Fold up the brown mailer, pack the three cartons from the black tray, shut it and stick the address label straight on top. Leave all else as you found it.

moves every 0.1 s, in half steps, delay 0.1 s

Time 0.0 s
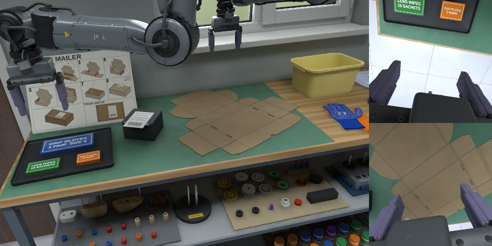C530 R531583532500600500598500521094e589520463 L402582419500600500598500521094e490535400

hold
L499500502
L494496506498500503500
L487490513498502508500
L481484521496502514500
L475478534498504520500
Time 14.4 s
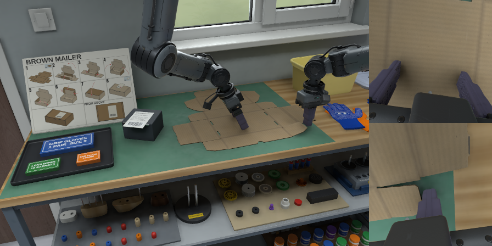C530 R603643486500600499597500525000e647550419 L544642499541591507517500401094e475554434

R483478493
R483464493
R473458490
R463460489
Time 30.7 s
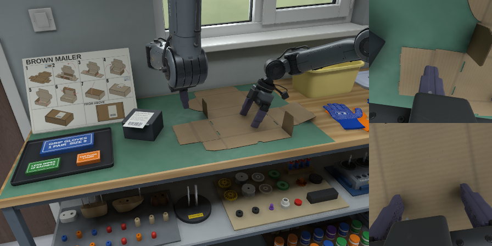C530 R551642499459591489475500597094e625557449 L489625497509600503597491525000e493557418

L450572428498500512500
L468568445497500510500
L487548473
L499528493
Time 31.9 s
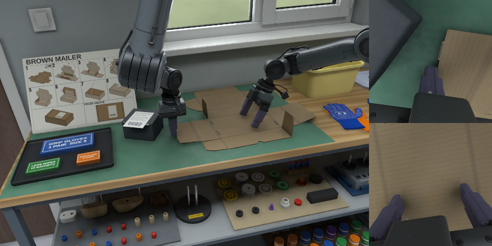C530 R551642499459591490475500597094e626557449 L479642481499600500597501525000e472552403

L522462505
L529464509
L536468510
L534472509
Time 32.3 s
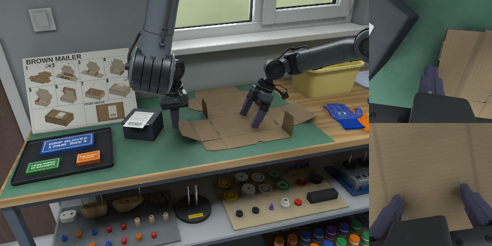C530 R551642499459591490475500597094e626557449 L482634482499600500597501525000e478553402

L510484503
L489498492
L502500471
L531500453
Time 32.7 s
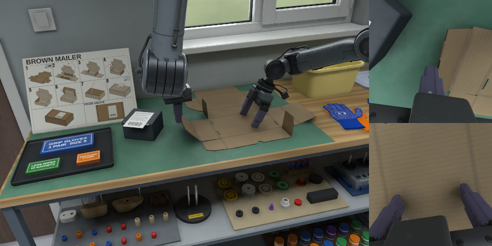C530 R551642499459591490475500597094e626557449 L484630482499600500597501525000e483554401

L551500437
L557502431
L559516432
L552534437
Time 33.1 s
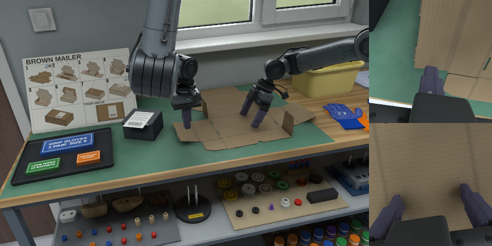C530 R551642499459591490475500597094e625557449 L494630469499600500597501525000e478549389

L531552458
L512560481
L504544497
L502524501
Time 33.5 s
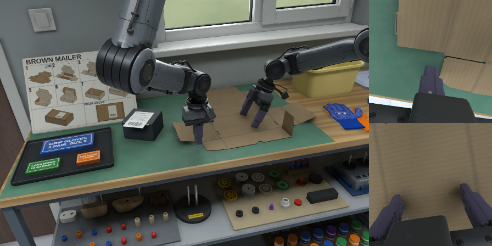C530 R551642499459591490475500597094e626557449 L502640460499600500597501525000e466545389

L500510500
hold
hold
hold
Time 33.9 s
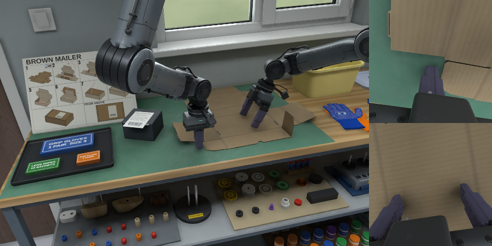C530 R551642499459591490475500597094e625557449 L502644460500600500597500525000e466546391

L505504503
L511506506
L512504507
L513502505
hold
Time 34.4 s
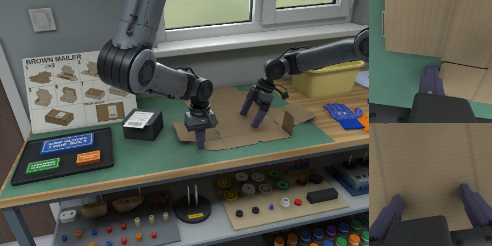C530 R551642499459591490475500597094e626557449 L503644460499600500597501525000e466546392

L506498501
L505492503
L505482503e496498498
L510472503
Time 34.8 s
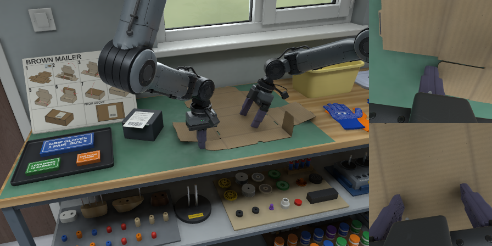C530 R551642500459591490475500597094e626557449 L504644461499600500597501525000e467547392

L513466505
L520464506
L520468506
L500492500
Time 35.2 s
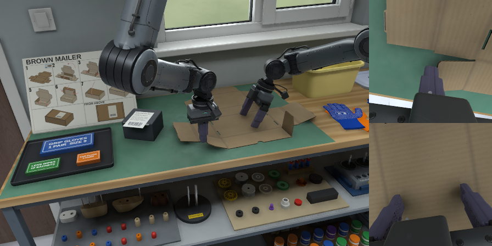C530 R551642500459591490475500597094e626557449 L506637461499600500597501525000e468546390

L478522495
L472542494
L482548495
L500528500
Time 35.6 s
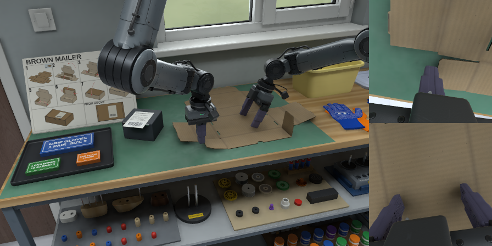C530 R551642500459591489475500597094e626557449 L504640461500600500597500525000e467546390

L514500503
L520478506
L518464505
L530458507
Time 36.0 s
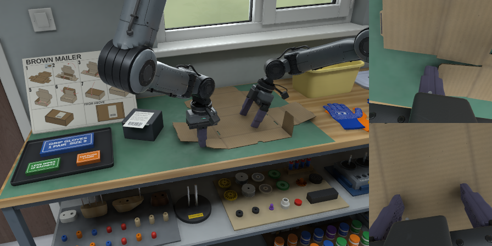C530 R551642500459591489475500597094e626557449 L505642461499600500597501525000e467546391

L540460510
L550466513
L560474516
L569490519503502490500
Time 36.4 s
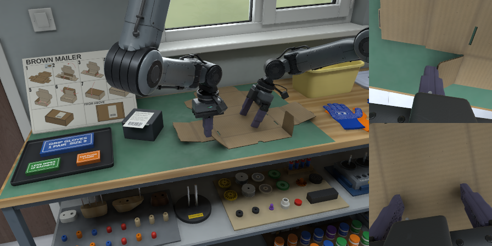C530 R551642500460591489475500597094e626557449 L511632462498600500597502525000e471547390

L564502516504500484500
L557510512506500480500
L551520511507500479500
L543530509505500478500e518506505
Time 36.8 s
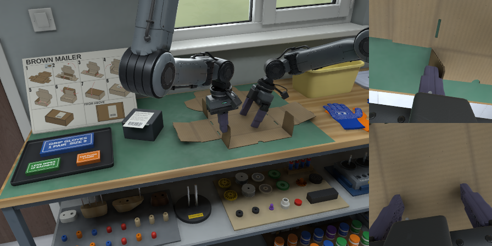C530 R551642500459591489475500597094e625557449 L525632466509600503596491525000e477550392

L537538508505500478500
L526540507504500484500
L515536506
L506520501501500498500
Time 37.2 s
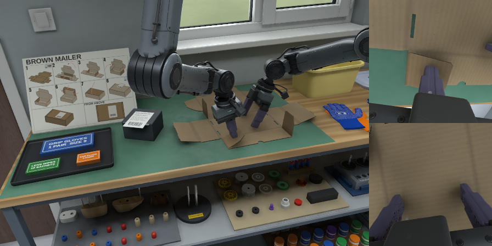C530 R551642500459591489475500597094e625557449 L534640468524597506594476524000e480551394

L500500500
L490474497498500504500
L481444492498500508500
L476420485497500510500
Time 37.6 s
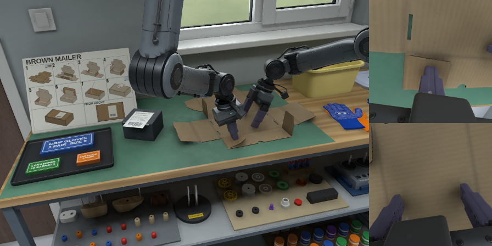C530 R551642500459591489475500597094e625557449 L534640468523597506594476524000e480551394

R497504496 L476414476499506511500
R491486495499500502500 L484438467504534509500
R477466492499500506500 L490470459511564506500
R439468486498502508500 L493490458513576505500
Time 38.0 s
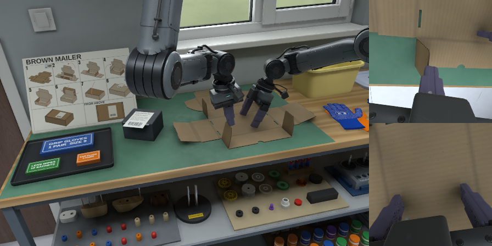C530 R550641499459590489475500597093e625557449 L529623463517598505598482513000e479548386

R406486477497502510500 L493498458514578503500
R405506479498500508500 L494508456514578503500
R431520484499500506500 L497518458514578503500
R466522491500500504500 L499528468513576500500
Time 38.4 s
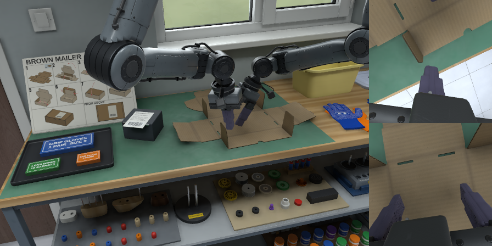C530 R533638495453587488475500597093e617557449 L528623454517598506588487454000e458543392

R492522498 L498536478513576500500
R500520500 L495542493514578503500
R502516501 L494542506512574502500
R500514500 L495536513509548500500
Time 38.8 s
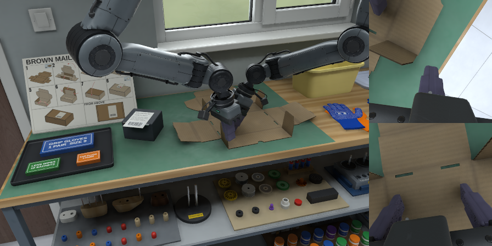C530 R529642494451586488475500597093e614557450 L527630449519598506547496412000e447539404

L494528515504522500500
L493516521
L490502531
L491488525
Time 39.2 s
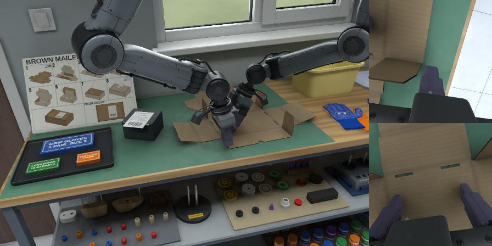C530 R529642494451586487475500597093e614557450 L526637452520598506524501403000e447541410

L493476521
L491470529
R501514498 L490468536
L490468545
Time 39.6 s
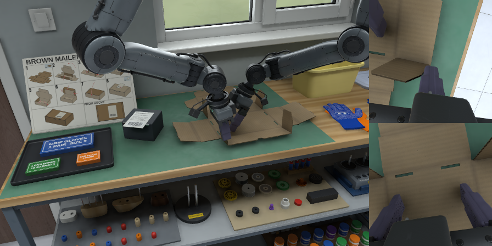C530 R529642494451586488476500597093e614557451 L525633456520598504524499403000e447541411

L488472548
L487478554
L486484556
L486492556
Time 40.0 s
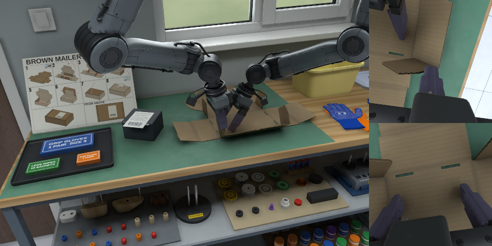C530 R529642494451586488476500597093e614557451 L523627465520598504524500403000e448542415

L485500551
L486508544
L488514539
L490516528
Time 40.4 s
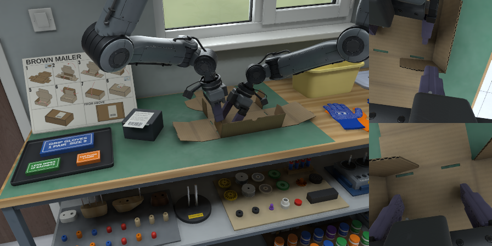C530 R529642494451586488476500597093e614557451 L521626476520598505524500403000e450543421

L491514520
L494512508
L494510506
hold
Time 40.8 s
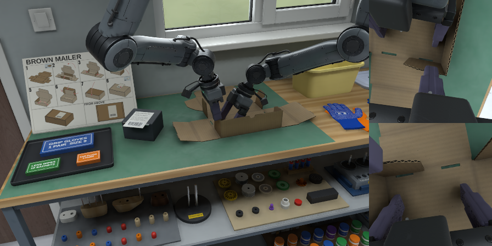C530 R529642494451586488476500597093e614557451 L520627479521598505524500403000e451544424

hold
R501484498
R500454500500500500460
R498420504500500500460e502502471
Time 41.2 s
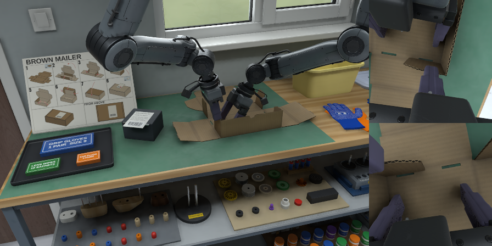C530 R529641494451587487476500597093e615557450 L520627480521598505524500403000e451544424

R503408499500500500460
R513414484
R528432468500500500460
R556468446498500499466
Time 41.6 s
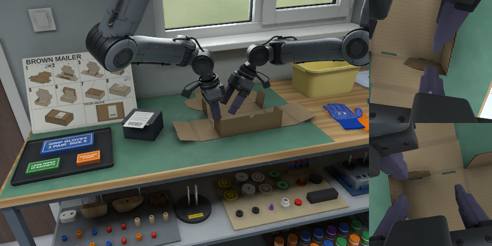C530 R530623493451586488476500597070e615557443 L520627480521598505524500403000e451544424

R574500433
R551516441500498500500e547494441
R512526461
R475548478
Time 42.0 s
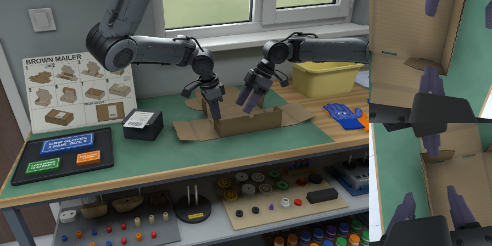C530 R542620480451587488476500597053e625557430 L519627480520598505524500403000e451544424

R464568488
R465562493500502500482
R476544494500502500464
R488522496
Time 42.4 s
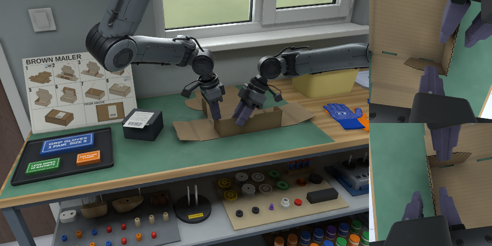C530 R535632477451586487476501597026e624557431 L519627480521598505524500403000e451544424

hold
hold
R501506494 L498504499499500502540
R501510494 L496476507499500506540
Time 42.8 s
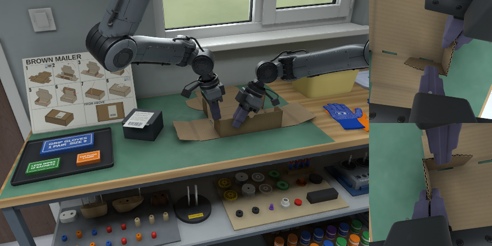C530 R534634477451586488477500597007e623557432 L519628480520598505524500403000e451544424

R499514497 L491448525499498511540
L481458567497498514540
L473488603496500516540e530496611
L472502621496500516540e518472636
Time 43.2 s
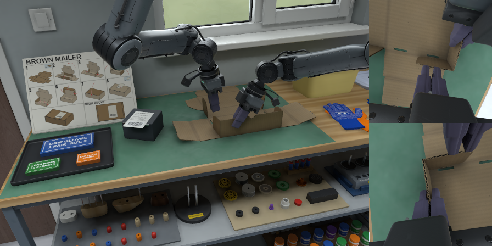C530 R534634477451586488477500597007e623557432 L517621487514599504524500403013e455545432

L468506621496500516540e526466627
R499514497500498500500 L471506607497500514538
L478504584496500512500
L486502547
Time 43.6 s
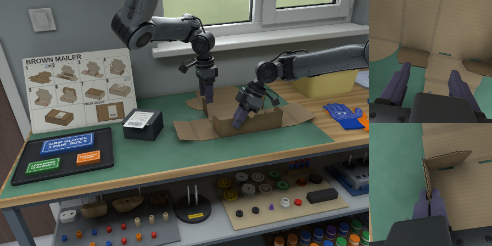C530 R534634477451586488477500597007e623557432 L511622513503600501524500403071e461540458

L494500515501500503500
hold
hold
hold
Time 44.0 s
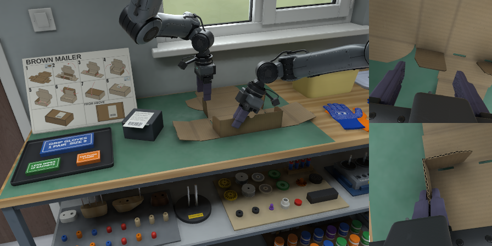C530 R534634477451586488477500597007e623557432 L510622519499600500524500403080e464538463

hold
L498500499
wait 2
L498534504500502500500
L499568506500504500500
L501574503
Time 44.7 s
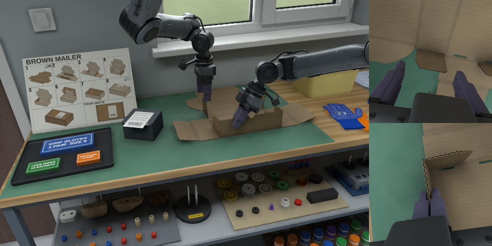C530 R534634477451586488477500597007e623557432 L509625519499600500524500403080e464538463

L501560498
L502534483
L504510471
L504490475
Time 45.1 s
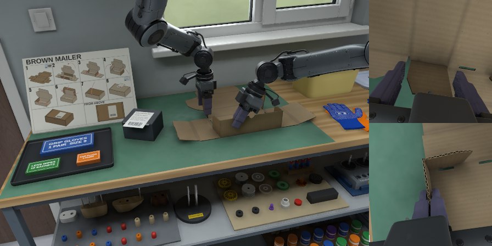C530 R534634477451586488477500597007e623557432 L510638518500600500522500403080e467540462

L503482477
L504478471
L507476465
L507478461
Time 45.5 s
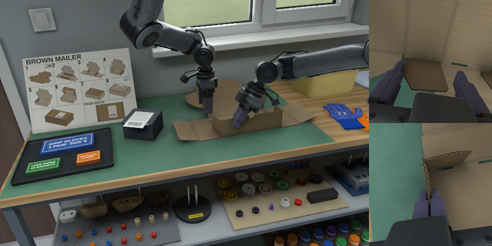C530 R534634477451586488476500597007e623557432 L511633515499600502523502403082e464541459

L507482456
L511486449490502497500
L511488445486502497500
L510494442488500498500
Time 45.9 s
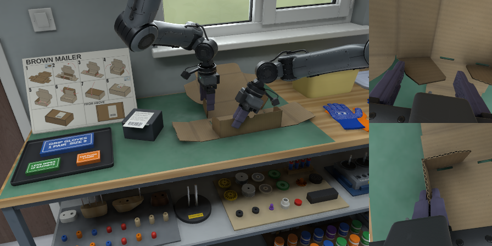C530 R534634477451586488476500597007e623557432 L512627509500600501523501403082e462542455

L510502442489500499500e493502492
L510512442e488496496
L509518448e491500491
L505526455
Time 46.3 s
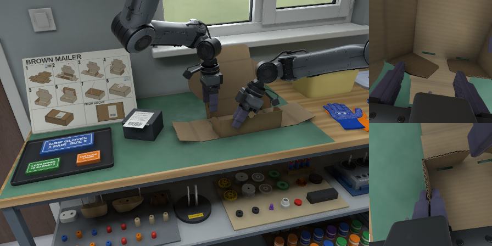C530 R534634477451586488476500597007e623557432 L515625499500600498523498403081e459541453

L504528466494500499486
L500526479
L496522491496500500500
L496522495497500501500
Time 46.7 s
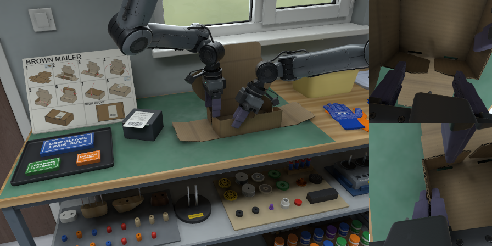C530 R534634477451586488476500597007e623557432 L516627493500600499522499403078e458542450

R500514500500500500519 L496522495497500501500
hold
hold
R498508499
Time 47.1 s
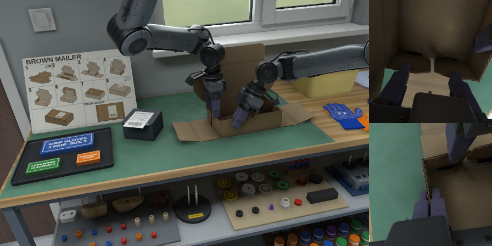C530 R534635477452587488476500597013e623557432 L516628493500600500522500402065e458542449

R502494501
R516468504
R532440508
R546428511
